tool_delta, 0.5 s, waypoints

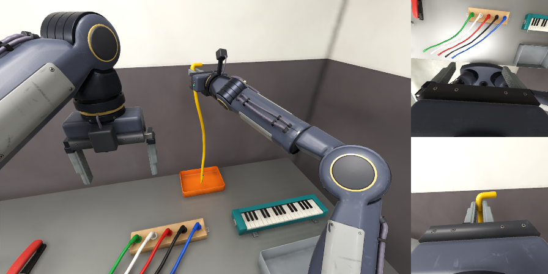R -39 164 694, -50 -5 86, 86 3 51, 14. L -160 251 281, 0 100 0, 98 0 22, 110. Base. Camera 1628, 0 53 85, 100 0 0

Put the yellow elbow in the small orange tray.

R464506547500501500486 L500501500 B501500500
